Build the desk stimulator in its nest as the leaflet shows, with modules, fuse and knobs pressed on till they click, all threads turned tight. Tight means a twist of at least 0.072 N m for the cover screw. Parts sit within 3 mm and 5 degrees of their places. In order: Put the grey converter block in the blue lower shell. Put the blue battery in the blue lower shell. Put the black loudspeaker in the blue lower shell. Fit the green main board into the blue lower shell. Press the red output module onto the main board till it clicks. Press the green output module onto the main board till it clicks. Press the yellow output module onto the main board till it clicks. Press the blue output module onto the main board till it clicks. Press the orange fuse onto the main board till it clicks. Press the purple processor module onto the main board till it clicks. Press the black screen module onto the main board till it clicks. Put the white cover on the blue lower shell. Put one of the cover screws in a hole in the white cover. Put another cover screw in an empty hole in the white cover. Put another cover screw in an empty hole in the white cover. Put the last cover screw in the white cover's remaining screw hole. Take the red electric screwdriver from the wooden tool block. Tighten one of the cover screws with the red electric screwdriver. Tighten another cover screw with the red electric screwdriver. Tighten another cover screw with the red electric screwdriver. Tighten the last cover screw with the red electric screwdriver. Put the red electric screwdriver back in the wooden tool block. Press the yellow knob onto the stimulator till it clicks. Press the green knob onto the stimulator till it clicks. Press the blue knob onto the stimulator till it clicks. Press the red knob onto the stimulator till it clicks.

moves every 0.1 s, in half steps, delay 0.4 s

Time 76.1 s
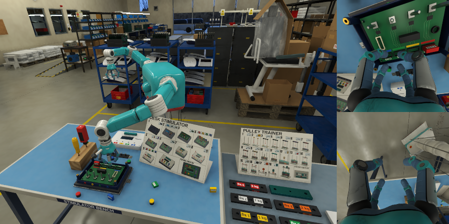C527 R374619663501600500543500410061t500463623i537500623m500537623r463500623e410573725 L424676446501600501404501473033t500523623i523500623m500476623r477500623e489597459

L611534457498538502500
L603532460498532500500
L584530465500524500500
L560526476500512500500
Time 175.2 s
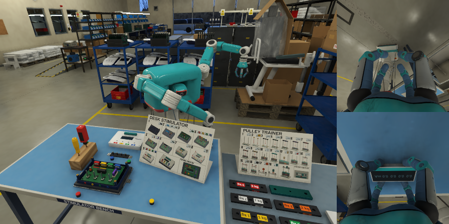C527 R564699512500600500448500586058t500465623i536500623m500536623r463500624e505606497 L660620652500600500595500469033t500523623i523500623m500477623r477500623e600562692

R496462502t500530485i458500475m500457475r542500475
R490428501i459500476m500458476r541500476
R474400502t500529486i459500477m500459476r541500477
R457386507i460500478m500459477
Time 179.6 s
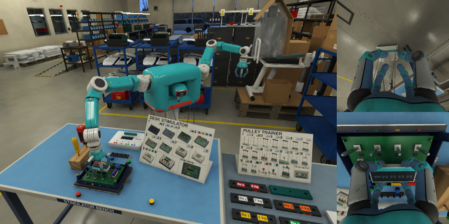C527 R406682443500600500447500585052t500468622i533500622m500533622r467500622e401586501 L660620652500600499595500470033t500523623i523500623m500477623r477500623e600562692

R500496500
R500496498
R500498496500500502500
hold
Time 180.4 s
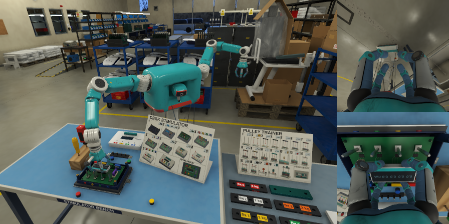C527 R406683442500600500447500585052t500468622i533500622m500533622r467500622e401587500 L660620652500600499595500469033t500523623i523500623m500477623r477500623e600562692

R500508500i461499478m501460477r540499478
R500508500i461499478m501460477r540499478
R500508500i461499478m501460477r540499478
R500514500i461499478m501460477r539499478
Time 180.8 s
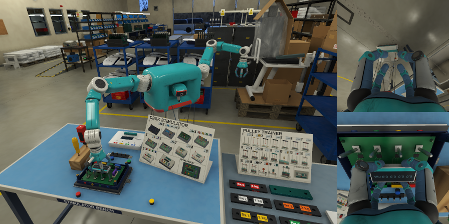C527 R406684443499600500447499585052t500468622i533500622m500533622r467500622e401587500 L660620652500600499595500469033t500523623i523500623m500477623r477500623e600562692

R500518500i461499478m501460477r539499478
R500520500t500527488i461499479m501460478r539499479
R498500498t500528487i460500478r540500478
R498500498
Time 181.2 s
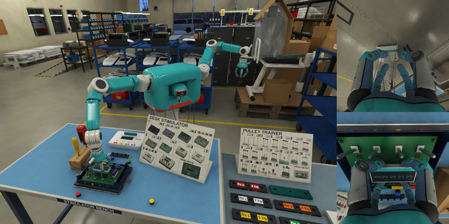C527 R406685443499600500447500585052t500468622i533500622m500533622r467500622e402588499 L660620652500600499595500470033t500523623i523500623m500477623r477500623e600562692

hold
hold
hold
hold
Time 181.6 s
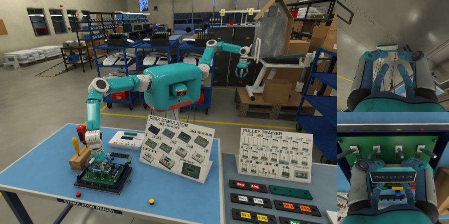C527 R406686443499600500447500585052t500468622i533500622m500533622r467500622e402588499 L660620652500600499595500470033t500523623i523500623m500477623r477500623e600562692

R500498500
hold
hold
hold
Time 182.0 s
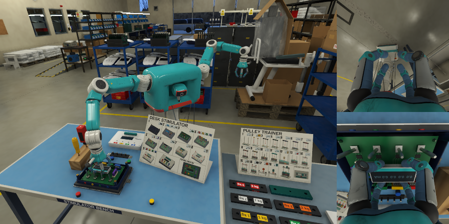C527 R406686443499600500447500585052t500468622i533500622m500533622r467500622e402588500 L660620652500600499595500469033t500523623i523500623m500477623r477500623e600562692

hold
Rt500515495i478500492m500477492r523500492 L486498465500504500500t500505500i505500500m500495500r495500500
Rt500499500i499500500m500499500r501500500 L470496428500510500500
R498500498t500499500i501500500m500501500r499500500 L460496397500520500500
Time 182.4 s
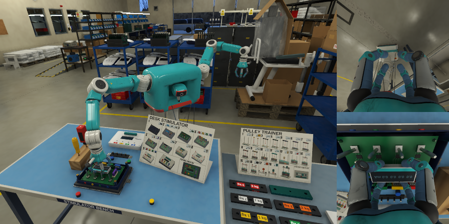C527 R406686443499600500447500585052t500468622i533500622m500533622r467500622e401588500 L660620652500600499595500469033t500523623i523500623m500477623r477500623e600562692

Rt500498500i502500500m500502500r498500500 L453494381500530500500
Rt500497500i503500500m500503500r498500500 L448494373500534500500e572518468
Rt500493500i507500500m500506500r494500500 L448496371500534502500
R500500500t500492501i508500501m500507501r493500501 L448496371500534502500
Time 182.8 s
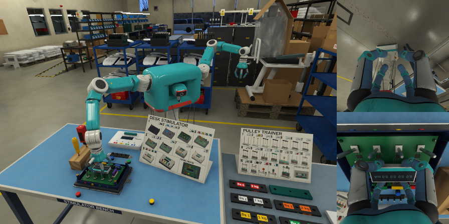C527 R406685443499600500447500585054t500466622i534500622m500534622r466500622e402588500 L657620644500600500594500466039t500526623i526500623m500474623r474500623e602561691

R502494500t500495501i506500501m500507501r493500501 L448496373500534502500
R506466502i503500501m500503501r497500501 L450494373500534500500
R510434505m500501500r499500500 L450494375498534500500
R521406511 L451496383498532502500
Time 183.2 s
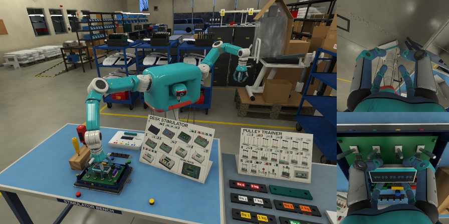C527 R406686443499600500447499585062t500462622i537500622m500538622r462500622e402588499 L646619617500600500583500445042t500528623i528500623m500472623r472500623e617565683

R533388516m500499500r501500500 L455496391500528500500e557546363
R539380520 L461496411500518500500e531526386
R541380523 L470496436500508500500e515516417
R543380523 L484498469e507512456
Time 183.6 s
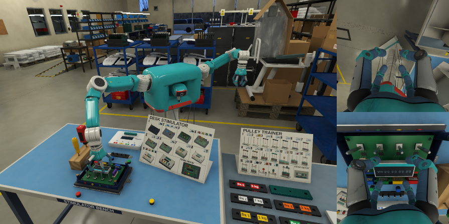C527 R407679443499600500447500585073t500457623i543500623m500544623r456500623e400585502 L635618590500600500566500425042t500528623i528500623m500472623r472500623e641578660

R545380523 L497500492
R551384525
R558392530 L500498502
R576412537
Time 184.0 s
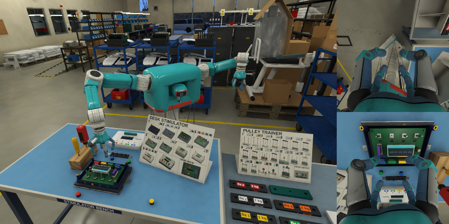C527 R415654447499600500447500585072t500457623i543500623m500543623r457500623e393579513 L627618570500600501555500417042t500528623i528500623m500472623r472500623e649585635

R593434546
R605462553
R611484555
R613494555
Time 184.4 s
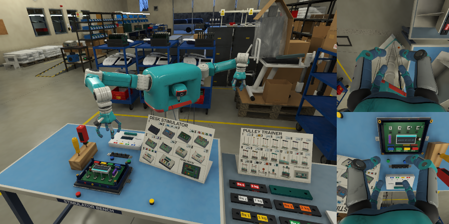C527 R427629452499600500447500585072t500457623i543500623m500543623r457500623e392576516 L626618569500600500555500417042t500528623i528500623m500472623r472500623e649586633

R613498555500500498500e542478463
R605500553
R593498550
R574498541
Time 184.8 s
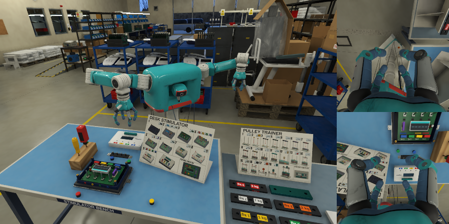C527 R449620463499600500447500585072t500457623i543500623m500543623r457500623e396574511 L626618569500600500555500417042t500528623i528500623m500472623r472500623e649586633

R554498527
R529498516
R510498507
hold
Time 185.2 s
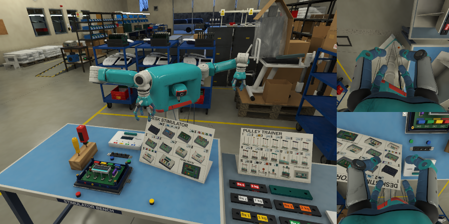C527 R472620474499600499447500585072t500457623i543500623m500543623r457500623e406569502 L626618569500600500555500417042t500528623i528500623m500472623r472500623e649586633

hold
hold
Le496482506
Le493470512
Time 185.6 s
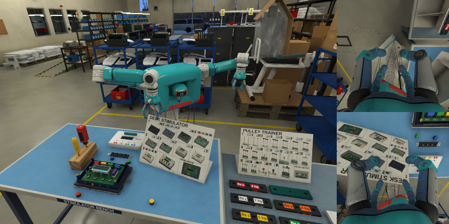C527 R480620477500600500447500585072t500457623i543500623m500543623r457500623e411568499 L626618569500600500555500417042t500528623i528500623m500472623r472500623e649586633

Le491466511
Le491468511
Le491472509
Le492474507
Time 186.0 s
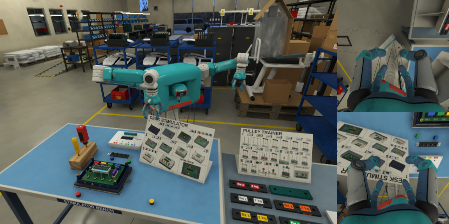C527 R480620477500600500447500585072t500457623i543500623m500543623r457500623e411568499 L626618569500600500555500417042t500528623i528500623m500472623r472500623e649584634

Le490472507
hold
L500496502
hold
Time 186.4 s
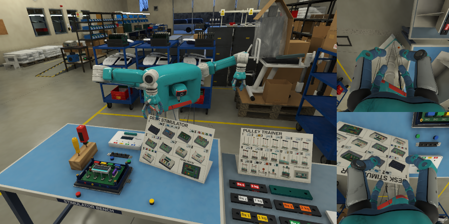C527 R480620477500600500447500585072t500457623i543500623m500543623r457500623e411568499 L626618569500600500555500417042t500528623i528500623m500472623r472500623e647577636

hold
hold
hold
B499500498
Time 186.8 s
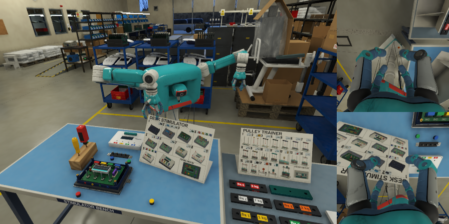C527 R480620477500600500447500585072t500457623i543500623m500543623r457500623e411568499 L626618569500600500555500416042t500528623i528500623m500472623r472500623e646574637

B498500492
B496500483
B494500475
R496496504 L496496504 B492499468
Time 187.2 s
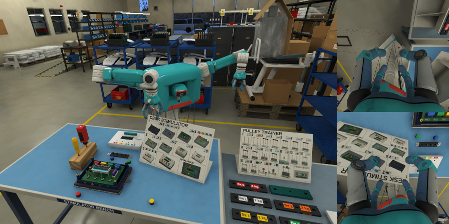C527 R480620477500600500447500585072t500457623i543500623m500543623r457500623e411568499 L626618569500600500555500417042t500528623i528500623m500472623r472500623e646574637

R496496504 B490498461
L498498498 B488497454
B487496446
R498498500 L500498500500502498500 B486496437
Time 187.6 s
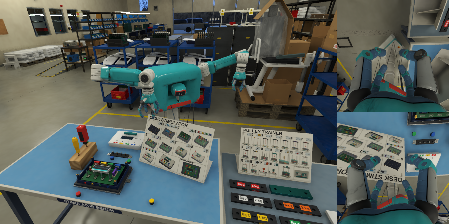C527 R473620481500600500451500587072t500457623i543500623m500543623r457500623e407568505 L624618565500600500551500414042t500528623i528500623m500472623r472500623e647574633

B484495428
B482493420
L498498500 B481492411
R498498502 B479491402
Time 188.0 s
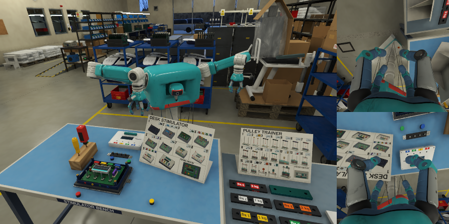C527 R457620491500600500462500592072t500457623i543500623m500543623r457500623e395568522 L617618556500600500540500408042t500528623i528500623m500472623r472500623e648574622

B478490395
L498496502 B477488392
B476486390
B476485388
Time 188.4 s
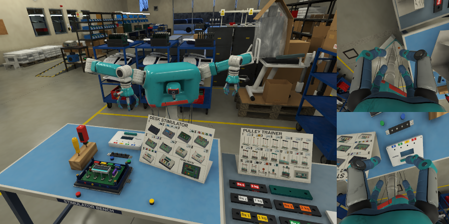C527 R437620509500600500478500598072t500457623i543500623m500543623r457500623e382568548 L606618545500600500523500403042t500528623i528500623m500472623r472500623e648574605

B475483386
B475481387
B476478389
B476476391
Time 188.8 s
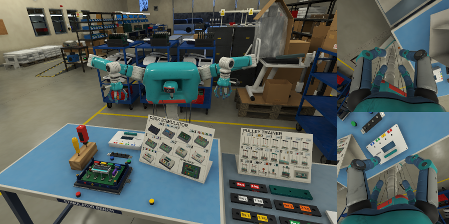C527 R415620536500600500502500600072t500457623i543500623m500543623r457500623e371568587 L588618532501600500500500400042t500528623i528500623m500472623r472500623e643574581

B476474392
B478472395
B480470400
B482468404
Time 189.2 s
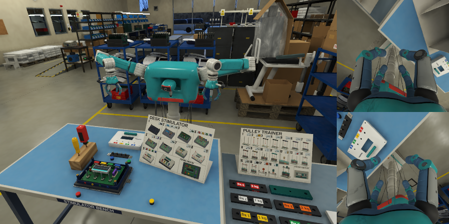C527 R400620569500600500526500597072t500457623i543500623m500543623r457500623e369568629 L567618523501600500475500403042t500528623i528500623m500472623r472500623e632574557

B484467408
B488465413
R500498500 B491463421
B493463426
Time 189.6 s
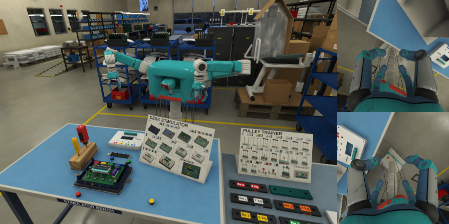C527 R394620601500600500546500589072t500457623i543500623m500543623r457500623e377568667 L547618520501600500455500411042t500528623i528500623m500472623r472500623e617574538

B495462432
L502498502 B497461441
R500498500 L502498502 B499459456
R498498496 B500458472
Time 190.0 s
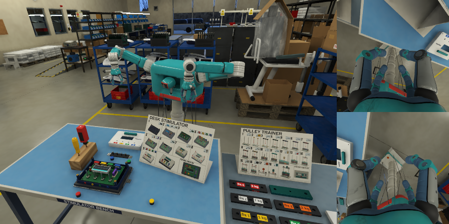C527 R394620624500600500560500580072t500457623i543500623m500543623r457500623e388568694 L531618520500600500441500419042t500528623i528500623m500472623r472500623e604574527

L502498498 B502458485
hold
hold
R500498500 L502498500
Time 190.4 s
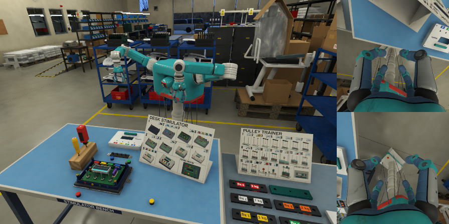C527 R394620641500600500569500572072t500457623i543500623m500543623r457500623e398568712 L518618521500600500432500427042t500528623i528500623m500472623r472500623e590574518

hold
L506496504500498502500
L502496504
L500498502500500500500
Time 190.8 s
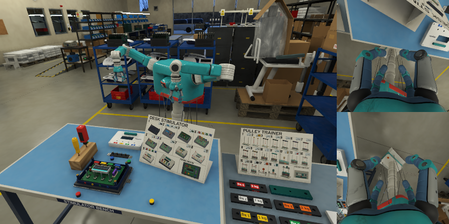C527 R394620643500600500571500570072t500457623i543500623m500543623r457500623e401568715 L514618520501600500430500429042t500528623i528500623m500472623r472500623e585574515

hold
hold
B500500500
B504500495
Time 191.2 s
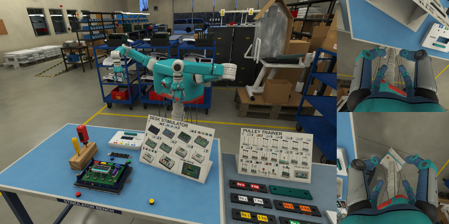C527 R394620642500600500570500571072t500457623i543500623m500543623r457500623e400568714 L517618520500600500431500427042t500528623i528500623m500472623r472500623e588574516

B516500485
B529499472
R488504495 B539500468
L492502494 B547501453
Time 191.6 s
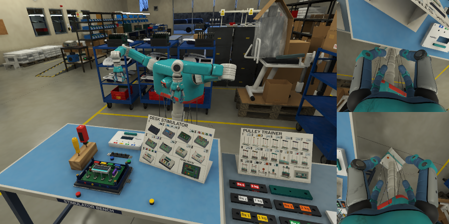C527 R394620642500600500571500571072t500457623i543500623m500543623r457500623e400568714 L516618520500600500431500428042t500528623i528500623m500472623r472500623e587574516

R504496500 B553500440
L500496502 B555497437
B552496438
B547495448
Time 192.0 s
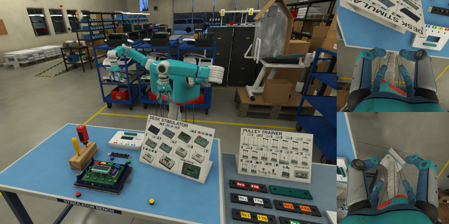C527 R384620648500600500578500562072t500457623i543500623m500543623r457500623e399568719 L492618513500600500423500436042t500528623i528500623m500472623r472500623e567574504

B540494466
B530492486
R504496500 L506496502 B518491502
L508496502
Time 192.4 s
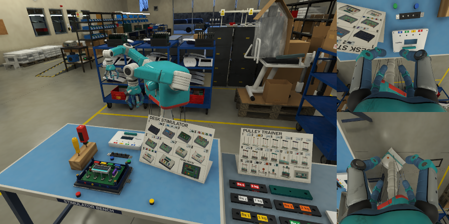C527 R372620662500600500590500543072t500457623i543500623m500543623r457500623e401568726 L446618506500600500411500455043t500528623i528500623m500472623r472500623e519574481

hold
hold
hold
hold
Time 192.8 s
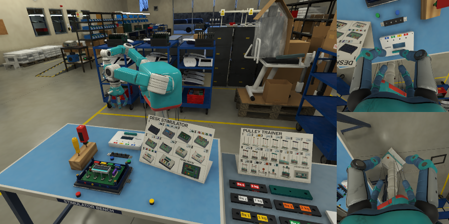C527 R366620665500600500593500536072t500457623i543500623m500543623r457500623e403568729 L427618504501600500408500462043t500528623i528500623m500472623r472500623e491574472

hold
hold
hold
hold
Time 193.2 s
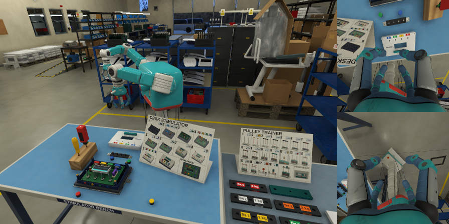C527 R365620663500600500592500538072t500457623i543500623m500543623r457500623e399568727 L430618503500600500408500460043t500528623i528500623m500472623r472500623e495574472

hold
L501524516500498500500 B500500500
L502554536
L497578554500494500500
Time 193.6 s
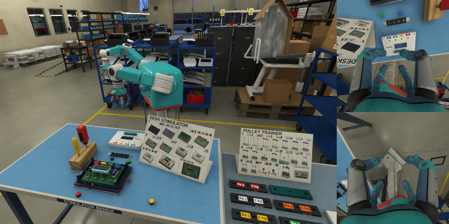C527 R365620663500600500592500538072t500457623i543500623m500543623r457500623e398568727 L431618503500600500408500460043t500528623i528500623m500472623r472500623e495574472

L498592564500492500500
L500600566500492500500
L500602566500490500500
L500602568500490500500e432548506
